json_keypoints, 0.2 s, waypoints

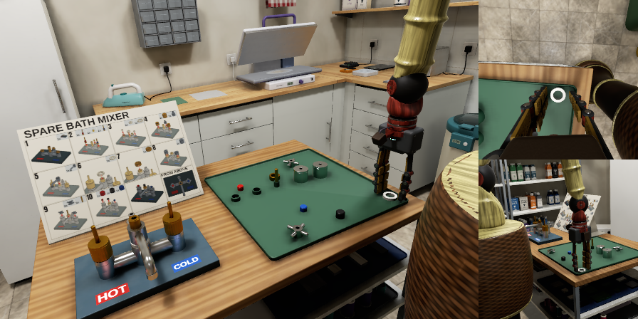R 381 -172 33, 0 0 -100, -100 -1 0, 49. Base. Camera -20 533 486, 78 -46 -42, -54 -84 -7
{"arm": {"points": [381.6, -171.6, 153.2, 415.7, -171.6, 33.1, 347.0, -172.1, 33.2]}, "base": [0.0, 0.0, 0.000]}

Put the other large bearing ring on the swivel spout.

{"arm": {"points": [381.4, -172.2, 146.6, 401.9, -172.3, 26.5, 360.2, -172.6, 26.6]}, "base": [0.1, 0.1, 0.000]}
